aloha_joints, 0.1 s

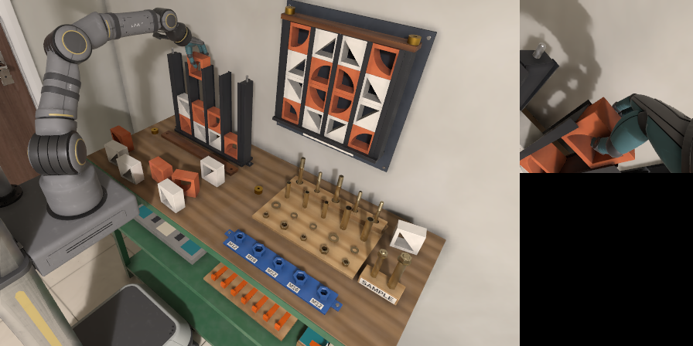R joints -45 37 -48 69 22 40 2, 645 126 1125, 14 -7 -99, 99 0 14, 19, tips 13 22 104, 18 58 105, 3 48 105. Torso joints 578. Base. Camera -175 -780 1599, 63 46 -63, 62 -78 4
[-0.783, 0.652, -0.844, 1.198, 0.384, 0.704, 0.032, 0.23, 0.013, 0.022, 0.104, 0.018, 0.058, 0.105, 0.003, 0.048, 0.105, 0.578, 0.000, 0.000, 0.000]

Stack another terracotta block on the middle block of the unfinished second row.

[-0.814, 0.694, -0.833, 1.343, 0.437, 0.536, -0.001, 0.05, 0.012, 0.030, 0.102, 0.018, 0.052, 0.104, 0.004, 0.046, 0.104, 0.579, 0.000, 0.000, 0.000]
